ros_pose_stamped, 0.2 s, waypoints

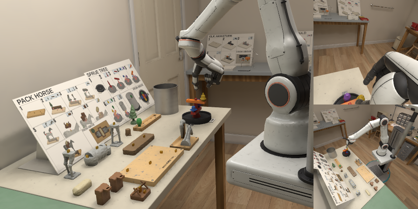R 551 -303 991, 38 -17 -91, -45 -89 -1, 25, tips 21 34 176, 22 99 177, 9 62 105, -14 57 94, -30 55 84. Base. Camera -245 974 1341, 62 -73 -27, -77 -63 -8
pose: {position: {x: 0.5510, y: -0.3032, z: 0.9913}, orientation: {x: 0.951, y: -0.226, z: 0.208, w: 0.042}}
gripper: {position: 0.0252}
thumb: {thumb_x: 0.0214, thumb_y: 0.0338, thumb_z: 0.1763}
index: {index_x: 0.0220, index_y: 0.0986, index_z: 0.1774}
middle: {middle_x: 0.0089, middle_y: 0.0620, middle_z: 0.1053}
ring: {ring_x: -0.0140, ring_y: 0.0573, ring_z: 0.0935}
little: {little_x: -0.0302, little_y: 0.0554, little_z: 0.0844}
base: {forward: 0.0000, left: 0.0000, turn_left: 0.000}

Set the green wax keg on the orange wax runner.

pose: {position: {x: 0.5614, y: -0.2902, z: 0.9995}, orientation: {x: 0.955, y: -0.219, z: 0.196, w: 0.038}}
gripper: {position: 0.0253}
thumb: {thumb_x: 0.0215, thumb_y: 0.0337, thumb_z: 0.1763}
index: {index_x: 0.0217, index_y: 0.0988, index_z: 0.1774}
middle: {middle_x: 0.0088, middle_y: 0.0623, middle_z: 0.1048}
ring: {ring_x: -0.0141, ring_y: 0.0574, ring_z: 0.0930}
little: {little_x: -0.0297, little_y: 0.0553, little_z: 0.0844}
base: {forward: 0.0000, left: 0.0002, turn_left: 0.000}
